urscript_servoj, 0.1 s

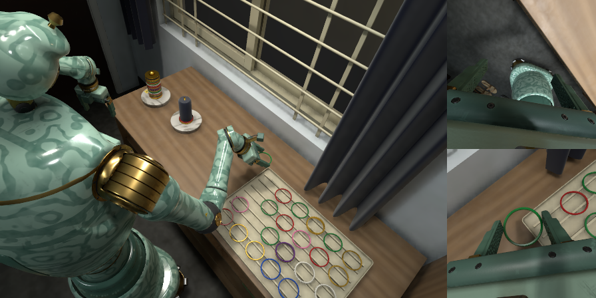R joints 23 19 -13 92 10 -100 -85, 548 -404 111, 43 -59 -68, -80 -60 1, 67. L joints 80 60 -91 115 102 -94 95, 423 279 165, 1 0 -100, 17 -98 0, 110. Torso joints 319. Base. Camera -132 -501 980, 58 23 -78, 42 -90 5
servoj([0.4099, 0.3316, -0.2321, 1.6039, 0.1700, -1.7383, -1.4794]) # right
rq_move(100) # right
servoj([1.3951, 1.0451, -1.5917, 1.9992, 1.7884, -1.6407, 1.6500]) # left
rq_move(0) # left
set_torso([0.319])
set_base([0.000, 0.000, 0.0000])

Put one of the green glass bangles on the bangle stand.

servoj([0.4693, 0.3315, -0.2836, 1.6517, 0.2408, -1.7343, -1.5932]) # right
rq_move(107) # right
set_base([0.000, 0.000, -0.0001])
